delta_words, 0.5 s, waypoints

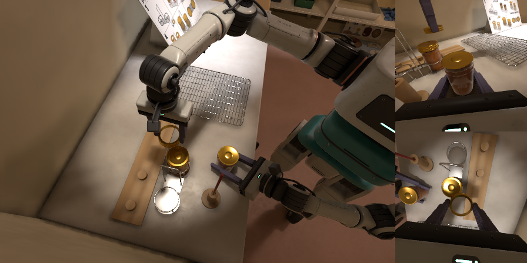R -65 563 295, 0 100 0, -96 0 28, 72. L 105 680 264, -72 37 58, 63 0 78, 61. Base. Camera 1621, 3 88 48, 100 -4 0

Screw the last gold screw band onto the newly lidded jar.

R right 53 up 16 near 43 ccw 22 close 10 L down 1 tipaway 0 close 10 B500500500
